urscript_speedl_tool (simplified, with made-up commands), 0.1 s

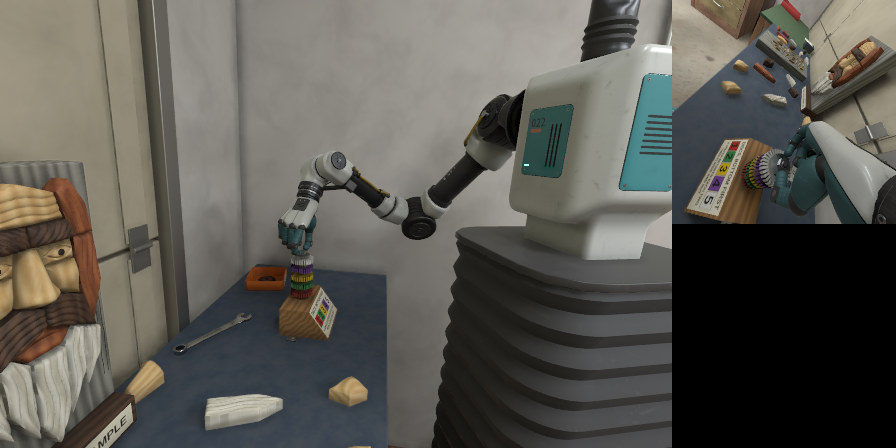R -76 256 764, -3 100 2, -34 1 -94, 12, tips 17 28 106, 17 66 108, 6 44 74, -10 40 66, -22 39 59. Base. Camera 1275, 1 23 97, 100 -4 0

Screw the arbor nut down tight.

speedl(in_tool([0.000, 0.010, -0.002, -0.15, -0.21, -1.86]), a=5)
rq_move(223)
set_thumb([0.000, 0.000, 0.000])
set_index([0.000, 0.000, 0.000])
set_middle([0.000, 0.000, 0.000])
set_ring([0.000, 0.000, 0.000])
set_little([0.000, 0.000, 0.000])
set_base([0.000, 0.000, 0.00])
